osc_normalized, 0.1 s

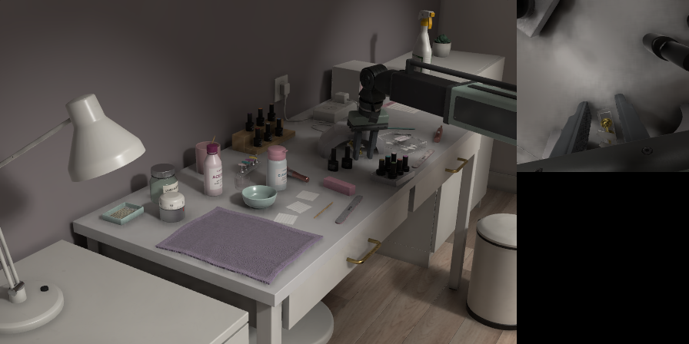R 731 -302 14, 15 -14 -98, 69 73 0, 33. Camera -47 1411 709, 52 -77 -38, -83 -56 0

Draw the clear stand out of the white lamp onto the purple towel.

[0.011, -0.006, 0.001, 0.000, 0.000, 0.000, 0.39]
